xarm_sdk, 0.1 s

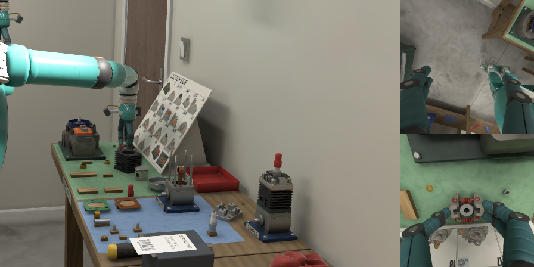R 579 -19 28, 2 1 -100, 35 94 2, 57, tips 0 -39 145, 12 35 147, -12 35 147. L 308 407 303, 0 0 -100, 0 -100 0, 126, tips 0 75 145, 12 -74 147, -12 -74 147. Base. Camera -516 -1712 544, 63 75 -22, 77 -63 6
right.set_servo_cartesian([578.9, -19.3, 28.5, 179.1, 0.7, 159.6])
right.set_gripper_position(385)
right.move_thumb(0.0, -39.2, 145.2)
right.move_index(11.5, 34.9, 146.5)
right.move_middle(-11.5, 35.2, 146.7)
left.set_servo_cartesian([308.4, 406.8, 303.0, -180.0, 0.0, 0.0])
left.set_gripper_position(850)
left.move_thumb(0.0, 75.1, 145.4)
left.move_index(11.5, -74.1, 146.5)
left.move_middle(-11.5, -74.1, 146.5)
base.move(0.0, 0.0, 0.0)

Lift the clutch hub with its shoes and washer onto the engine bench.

right.set_servo_cartesian([579.1, -19.2, 28.7, 179.0, 0.7, 159.6])
right.set_gripper_position(404)
right.move_thumb(0.0, -41.2, 145.2)
right.move_index(11.5, 36.9, 146.5)
right.move_middle(-11.5, 37.2, 146.7)
left.set_servo_cartesian([308.4, 406.9, 303.1, -180.0, 0.0, 0.0])
base.move(-0.2, 0.0, 0.0)
